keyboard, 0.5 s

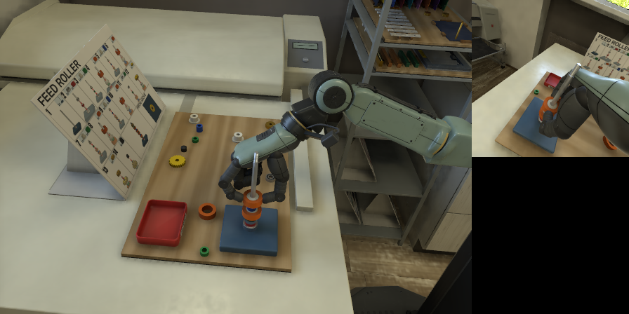R 51 554 530, -4 96 -28, -100 -3 3, 20, tips 23 29 129, 23 83 131, 8 54 77, -13 51 68. Base. Camera 663, 2 64 77, 100 -3 0

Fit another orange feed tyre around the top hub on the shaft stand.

> z2 thumb 0 -5 1 index -1 6 2 middle 0 0 -1
